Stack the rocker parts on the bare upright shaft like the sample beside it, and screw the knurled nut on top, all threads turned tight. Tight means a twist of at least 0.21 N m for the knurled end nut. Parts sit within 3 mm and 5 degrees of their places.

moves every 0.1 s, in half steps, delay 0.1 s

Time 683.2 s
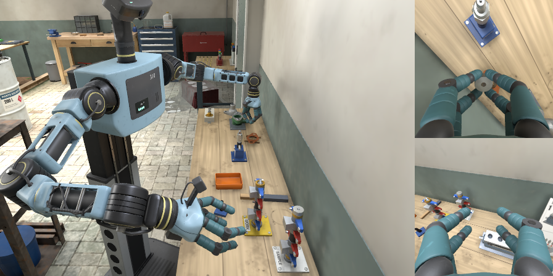C528 R510612361585547523527500404043t519470631i519530631m481530631r481470631e396599382 L556657593498600496416500554003t519509630i519490630m481490630r481509630e483597613

L477476343498438499500
L477476343498438499500
L475478342500438500500
L475478342500440500500
L475476342500440500500
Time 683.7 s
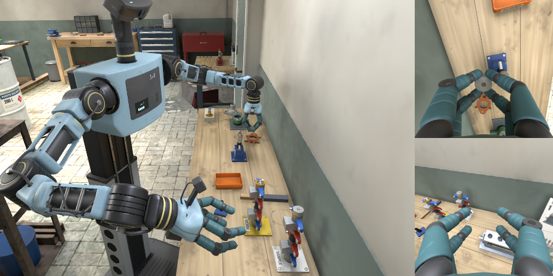C528 R510612360585547523527500404043t519470631i519530631m481530631r481470631e396599382 L552653561499600497401500512003t519509630i519490630m481490630r481509631e491603606

L477474340501440498500e562556413
L477474340501440498500e570536407
L475474342503440500500e575512406
L476476344502440501500e578494403
L474476346502440501500e577482398
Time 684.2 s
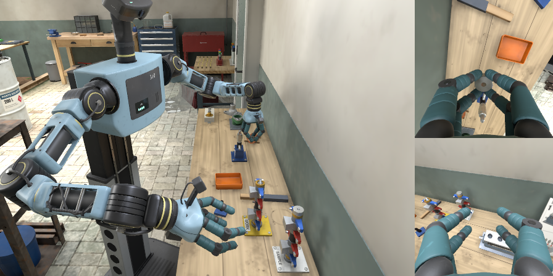C528 R510612360585547523527500404043t519470631i519530631m481530631r481470631e396599382 L547649527500600499405500469003t519509630i519490630m481490630r481509631e505611587

L474476346502442501500e574470392
L473476347502440501500e568464384
L475478349500440500500i501515492m501510495r501488494e555466375
L475478349500440500500i501515492m501510495r501488494e543468368
L474480346500440500500i501515492m501510495r501488494e525476358
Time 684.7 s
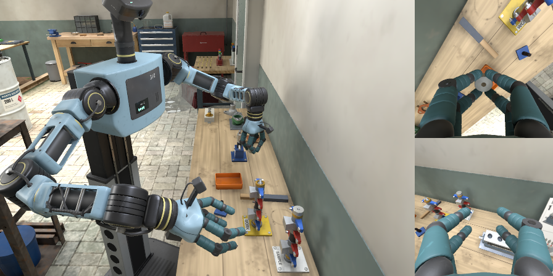C528 R510612360585547523527500404043t519470631i519530631m481530631r481470631e396599382 L542645495499600501427500432003t519509630i519490630m481490630r481509630e519605562

L474480346498440499500i501515493m501510496r501489495
L473480347498438499500i501515493m501510496r501489495
L473482353497440497500i501515493m501510496r501489495
L475486373497448497500i501515493m501511496r501489495
L478490400497458497500i501515493m501511496r501489495
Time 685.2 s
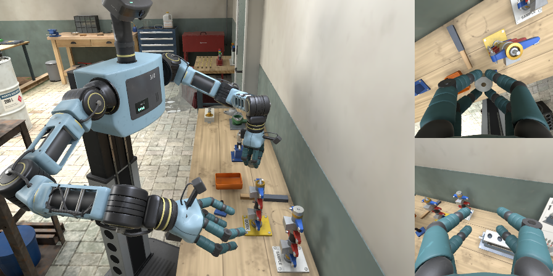C528 R510612360585547523527500404043t519470631i519530631m481530631r481470631e396599382 L538641463499600501462501407003t519509630i519490630m481490630r481509630e518601532

L486494440497474497500i501515493m501511495r501489495
L492496472i501515493m501510495r501489495
Li501515493m501510495r501489495
Li501515493m501510496r501489495
Li501515493m501510496r501489495
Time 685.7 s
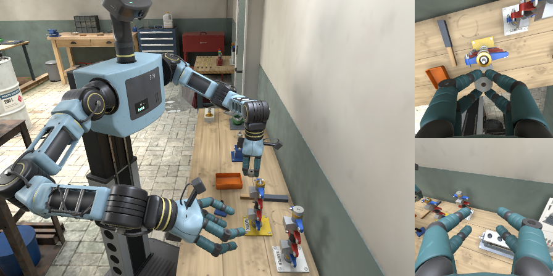C528 R510612360585547523527500404043t519470631i519530631m481530631r481470631e396599382 L536640452500600500477500403003t519509630i519490630m481490630r481509630e515599525

Li501515493m501510496r501489495
Li501515493m501511495r501489495
Li501515493m501511495r501489495
Li501515493m501511495r501489495
Li501515493m501510496r502489495
Li501515493m502510496r502489495
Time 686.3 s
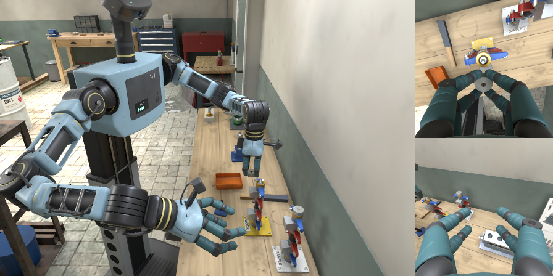C528 R510612360585547523527500404043t519470631i519530631m481530631r481470631e396599382 L536640452500600500477500403003t519509630i519490630m481490630r481509630e515599525

Li501515493m502510496r502489495
L500498506i501515493m502511496r502489495
Li502515493m502511495r502489495
Li502515493m502511495r502489495
Li502515493m502511495r502489495
Lt499491495i502515493m502510495r502489495
Li502515493m502510495r502489495
